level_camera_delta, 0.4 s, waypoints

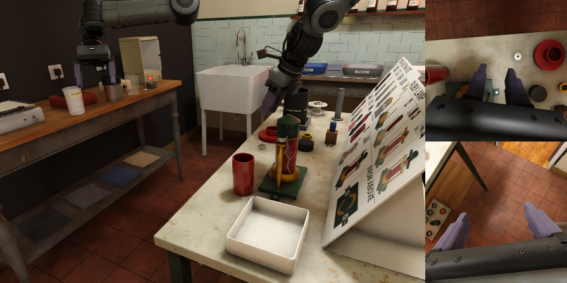R -388 164 887, 12 82 -56, -98 0 -21, 94. L 156 238 766, -34 91 25, 67 4 74, 34. Base. Camera 415, -2 40 91, 100 4 0

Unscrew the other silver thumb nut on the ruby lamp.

R500500500 L500453357473509467500 B500500500
